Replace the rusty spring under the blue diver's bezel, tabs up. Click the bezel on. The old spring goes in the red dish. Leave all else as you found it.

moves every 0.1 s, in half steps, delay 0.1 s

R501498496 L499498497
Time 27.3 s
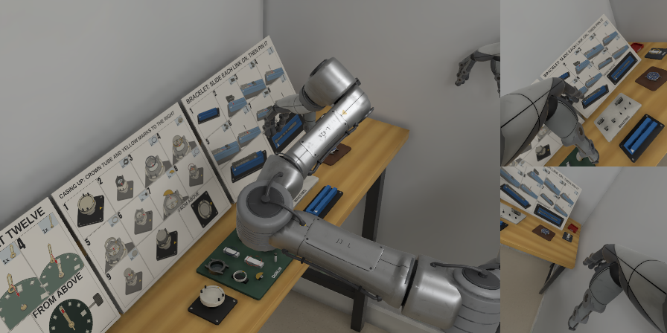C536 R648719637500600500432500573104t509490633i525612635m507613635r489613631e736652566 L526721583500600500568500427104t509510633i525388635m506387635r489387631e506699487

B504504499
B513512496
B524522492
B533530489
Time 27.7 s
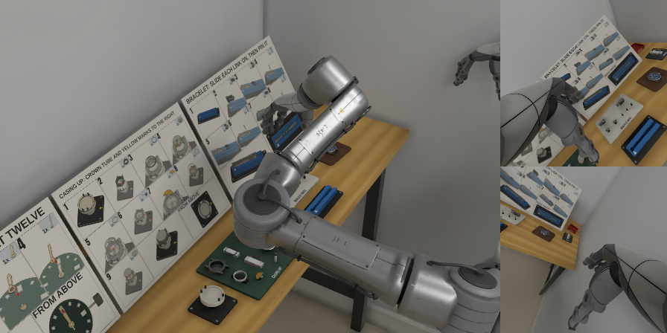C536 R647718637500600500432500574104t509490633i525612635m507613635r489613631e733652566 L524720583499600500567500426104t509510633i525388635m506387635r489387631e503699488

B536533488
B533530489
B525523492
B513512496
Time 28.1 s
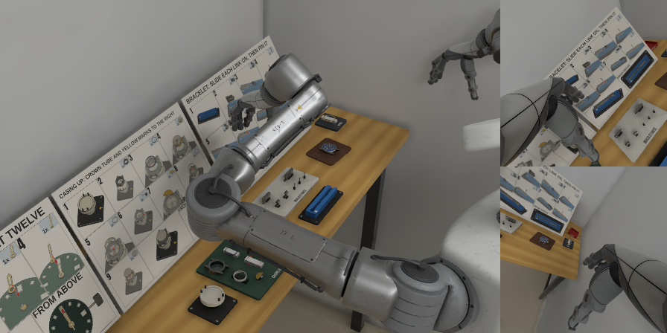C536 R631719639501600500435501576104t509490633i525612635m507613635r489613631e717652565 L506722590501600500565499424104t509510633i525388635m506387635r489387631e485699494

R512496496
B500500500
B501501499
B502502499
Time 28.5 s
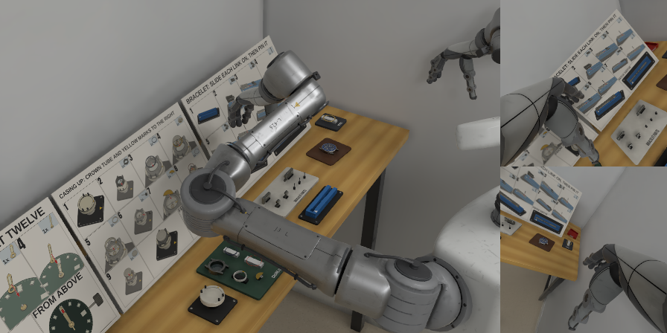C536 R630718639500600500436500576104t509490633i525612635m507613635r489613631e714652564 L505720590500600500564500424104t509510633i525388635m506387635r489387631e480699496

B503503499
B504504499
B505504498
L503496495 B505505498
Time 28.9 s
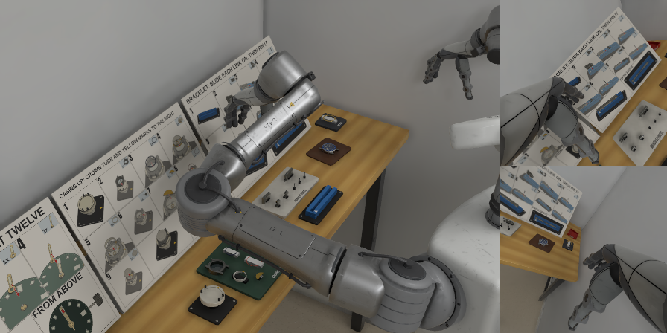C536 R627719640500600500436500577104t509490633i525612635m507613635r489613631e712652564 L502721592500600500564500423104t509510633i525388635m506387635r489387631e479699496

B506505498
B506506498
B507506498
B507507498
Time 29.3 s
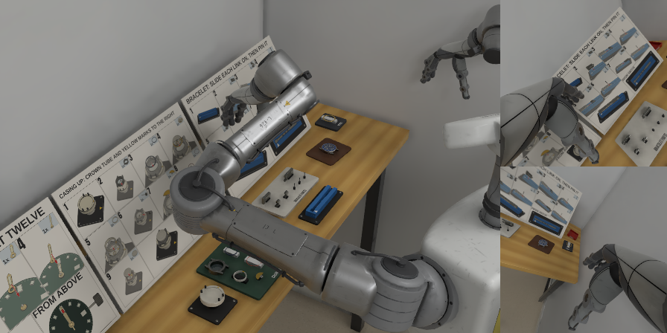C536 R625719640500600500436500577104t509490633i525612635m507613635r489613631e709652564 L500721593500600500564500423104t509510633i525388635m506387635r489387631e476699498

B507507497
B507507497
B508507497
B508507498
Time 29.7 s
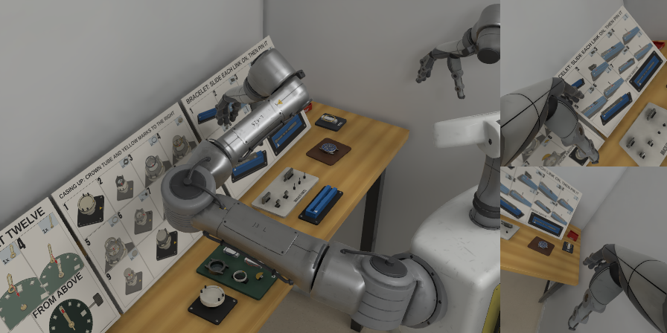C536 R622718640500600500437500578104t509490633i525612635m507613635r489613631e706652564 L496721594500600500563500422104t509510633i525388635m506387635r489387631e472699499

B508507498
B508507497
B508507497
B508507498
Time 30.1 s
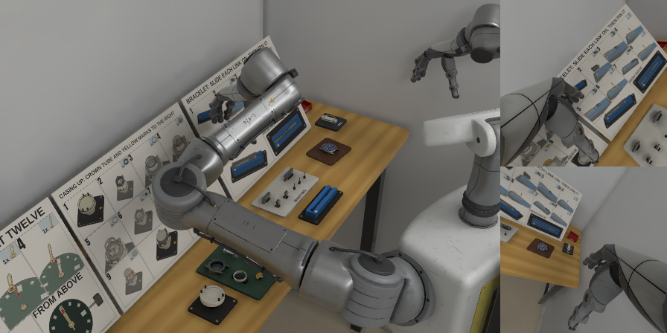C536 R619719641500600500437500578104t509490633i525612635m507613635r489613631e702652564 L493721596500600500563500422104t509510633i525388635m506387635r489387631e467699501

B507507498
B507507497
B507506498
B506505498
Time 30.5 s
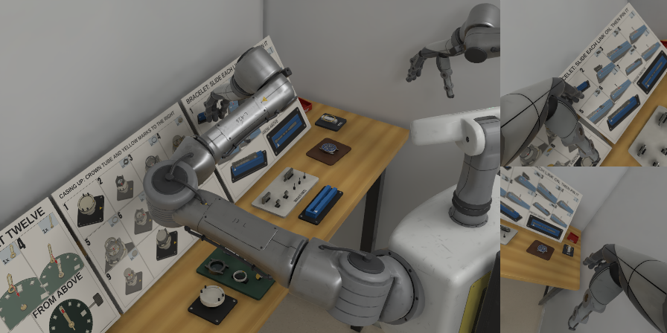C536 R616719642500600500438500578104t509490633i525612635m507613635r489613631e698652564 L490721597500600500562500422104t509510633i525388635m506387635r489387631e463699503

B505505498
B505505498
B504504499
B503503499
